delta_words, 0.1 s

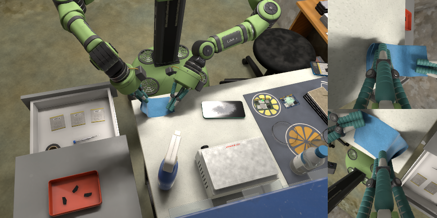R -29 733 477, 46 89 0, -32 16 -93, 7. L 65 768 467, -46 56 -69, -31 -83 -46, 2. Camera 1051, 5 86 51, 100 -5 0

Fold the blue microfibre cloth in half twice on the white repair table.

R right 7 up 5 away 2 tipnear 2 tipleft 7 close 2 L down 6 near 1 tipaway 0 close 2
